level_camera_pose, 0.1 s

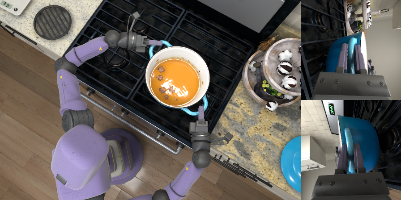R 190 820 119, 8 22 97, 11 97 -23, 11. L 34 819 386, 98 20 0, 19 -91 -36, 13. Camera 999, 0 98 19, 100 0 0
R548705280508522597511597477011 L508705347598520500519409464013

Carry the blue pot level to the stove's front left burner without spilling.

R539704286503522598514597478000 L497704352597522505522409465000
